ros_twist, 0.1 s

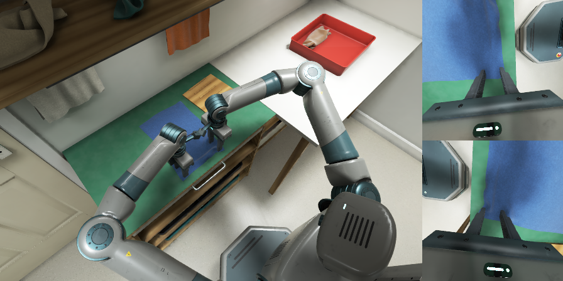R 585 -110 14, 1 0 -100, 100 0 1, 43. L 589 77 14, 0 0 -100, -100 0 0, 42. Base. Camera 211 260 903, 38 -35 -85, -67 -74 0

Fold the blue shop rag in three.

right_twist: {linear: {x: 0.007, y: 0.007, z: 0.002}, angular: {x: 0.00, y: 0.00, z: 0.00}}
right_gripper: {position: 0.052}
left_twist: {linear: {x: 0.000, y: 0.000, z: 0.000}, angular: {x: 0.00, y: 0.00, z: 0.00}}
left_gripper: {position: 0.052}
cmd_vel: {linear: {x: 0.000, y: 0.000}, angular: {z: 0.00}}
